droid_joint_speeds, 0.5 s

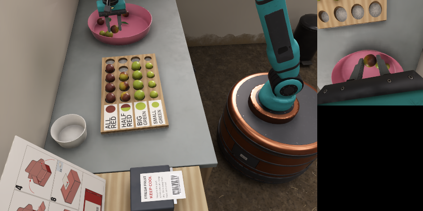R joints 5 23 76 0 80 72, 889 -66 96, 0 0 -100, 97 24 0, 36. Camera 703 901 721, -1 -64 -77, -100 1 0

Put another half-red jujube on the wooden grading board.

[-0.28, -0.09, 0.15, 0.00, -0.06, 0.28, 0.70]
